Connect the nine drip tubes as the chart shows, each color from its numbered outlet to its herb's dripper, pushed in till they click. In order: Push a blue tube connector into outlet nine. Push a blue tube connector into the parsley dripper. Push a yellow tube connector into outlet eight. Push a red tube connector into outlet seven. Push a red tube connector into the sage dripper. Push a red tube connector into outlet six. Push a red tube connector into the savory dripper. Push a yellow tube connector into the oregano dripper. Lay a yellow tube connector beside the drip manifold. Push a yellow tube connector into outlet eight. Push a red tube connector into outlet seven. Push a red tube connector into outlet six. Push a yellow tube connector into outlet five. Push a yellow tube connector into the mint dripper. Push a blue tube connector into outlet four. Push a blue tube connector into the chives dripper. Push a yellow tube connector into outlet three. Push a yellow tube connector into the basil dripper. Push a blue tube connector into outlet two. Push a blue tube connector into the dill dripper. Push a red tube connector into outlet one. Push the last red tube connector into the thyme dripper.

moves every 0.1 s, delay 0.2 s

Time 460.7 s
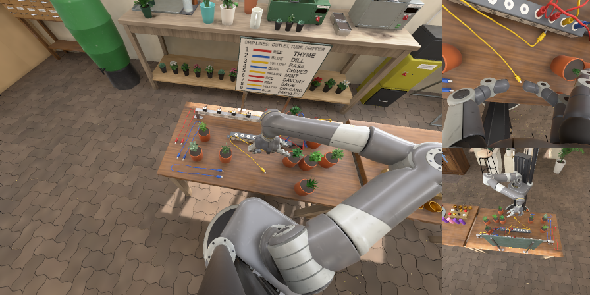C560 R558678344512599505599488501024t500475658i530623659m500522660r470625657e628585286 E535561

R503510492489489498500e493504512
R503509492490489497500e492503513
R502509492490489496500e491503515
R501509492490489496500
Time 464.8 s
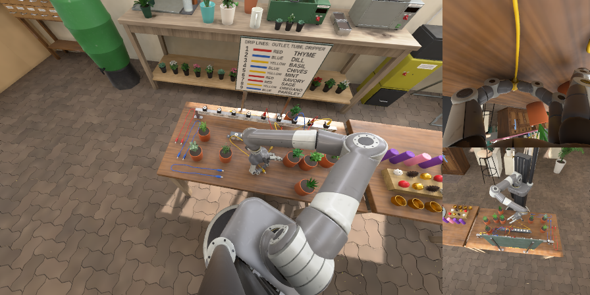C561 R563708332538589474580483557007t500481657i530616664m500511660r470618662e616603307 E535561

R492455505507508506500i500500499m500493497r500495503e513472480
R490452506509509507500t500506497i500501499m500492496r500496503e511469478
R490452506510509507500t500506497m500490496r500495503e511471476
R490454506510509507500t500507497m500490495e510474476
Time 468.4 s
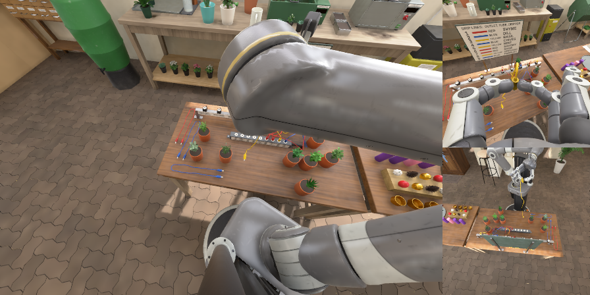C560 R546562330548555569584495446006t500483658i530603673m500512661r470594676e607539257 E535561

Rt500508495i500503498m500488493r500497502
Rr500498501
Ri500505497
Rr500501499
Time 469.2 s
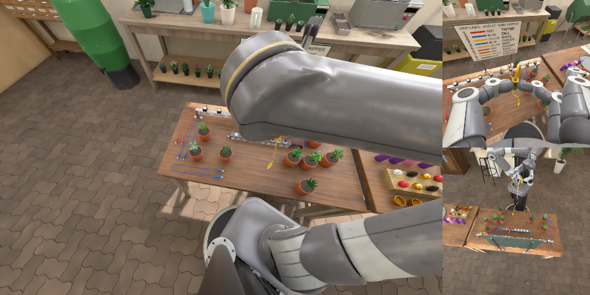C560 R546563329549554568583494445006t500483658i530607671m500512661r470593677e607540257 E535561

R500512500e501501497
R501521500e501499492
R500528500e500497490
R497533500t500509494i500501499m500487492r500501500
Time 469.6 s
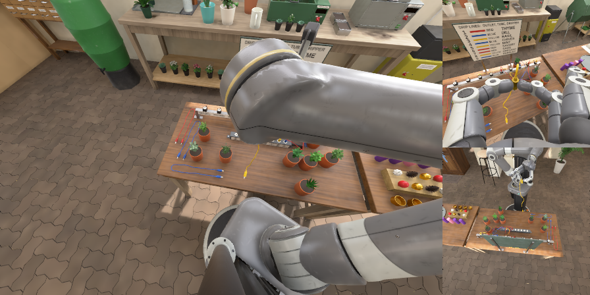C560 R546565329549554568583494445006t500483658i530607671m500512661r470593677e607540257 E535561

R495536502t500510493m500484490
R489536506501500500500t500512493m500482489
R484535508501500499500t500513492m500480487e481492517
R479535509501500499500t500514490m500477485e477492524
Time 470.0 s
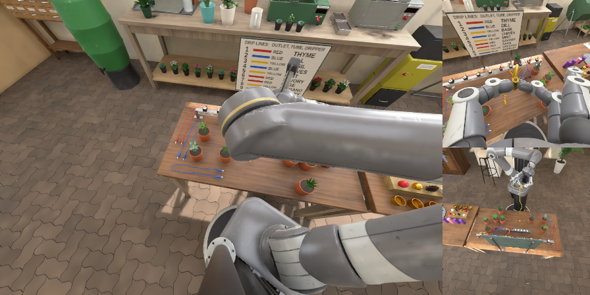C560 R545579330549554568583494445006t500483658i530605672m500512661r470594676e606538256 E535561

R478535511501500500500t500516489m500475483e472491525
R479535512501500500500e469489522
R481535513e467490520
R484536516501500500500e469493520
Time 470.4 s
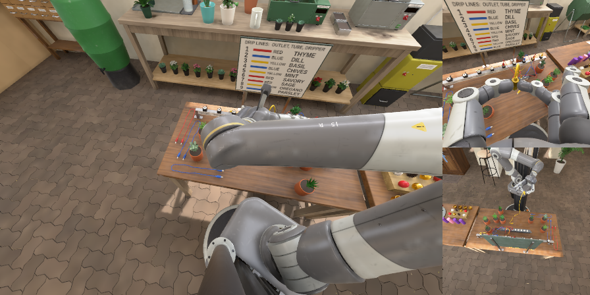C561 R537595334551552569582494443006t500483658i530603673m500512661r470594677e595534264 E535561

R489537520
R491538522e475502525
R493537522500499501500e479508530
R494538523e482514536
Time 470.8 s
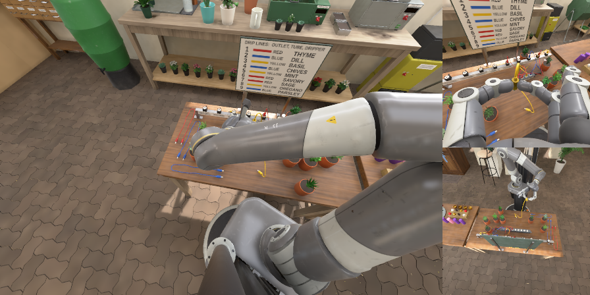C560 R531613343553550569581494442006t500483658i530603673m500512661r470594677e576530275 E535561

R495538524500499500500e483516536
R499537525500500500500e488519536
R503536526501500501500e496525536
R508535527501500501500e503528535
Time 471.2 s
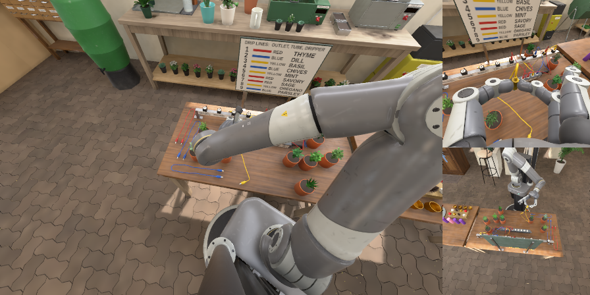C561 R528628352553549569581494442006t500483658i530603673m500512661r470594677e568534287 E535561

R511534528501500500500e507530533
R511533528e508531531
R512533528501499500500e508531527
R514533526501500500500e509531524
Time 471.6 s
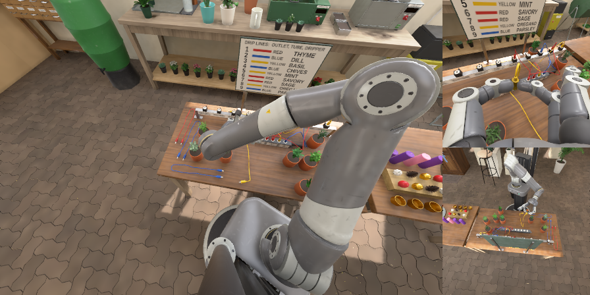C560 R531643364554548569580494441006t500483658i530603673m500512661r470594677e567545302 E535561

R517533523501500500500e511531521
R521532519501500499500e514528517
R526530514501501499500e516525513
R529530511501501500500e519524509
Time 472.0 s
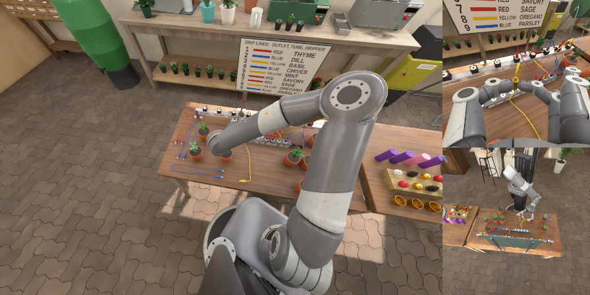C561 R537658375555547569580494440006t500483658i530603673m500512661r470594677e571558313 E535561

R530530510501501500500e520523507
R530530508e519523506
R530530506501500500500e519522505
R529530503502499499500e517523505
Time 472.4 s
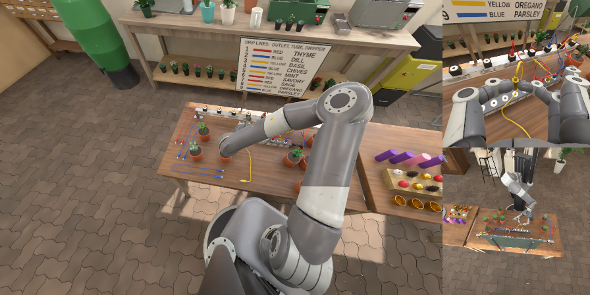C560 R549671380557545569579494439006t500483658i530603673m500512661r470594677e578569318 E535561

R525529501503499499500e515523505
R518527499502499499500e511521505
R512523498501499499500t500515490m500477485e506519505
R506516499t500513491i500504497m500480487r500499500
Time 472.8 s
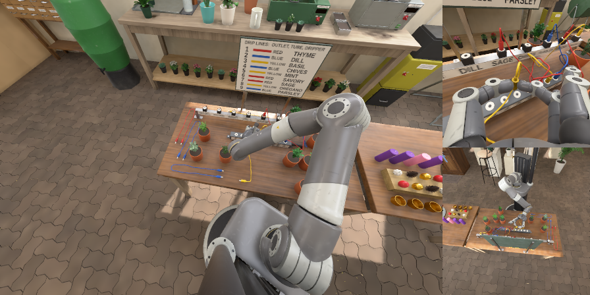C560 R561684382557543570579495439006t500483658i530603673m500512661r470594677e585579320 E535561

R501510500t500510494i500503498m500485491r500497501
R500505500t500508495m500488493r500498501
Ri500505497
Rr500501499
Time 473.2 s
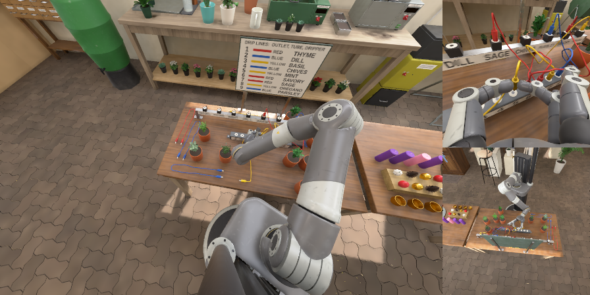C560 R565692382557541571579495439006t500483658i530602674m500512661r470593677e586586322 E535561

hold
hold
R500501500501500500500
R499503500503500499500
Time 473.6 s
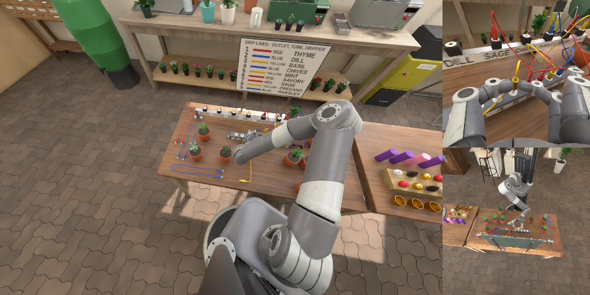C560 R565692382557542571579495439006t500483658i530606671m500512661r470593677e586586322 E535561

R499506500504500497500
R500507500504500496500
R500508500504500497500
R500507500
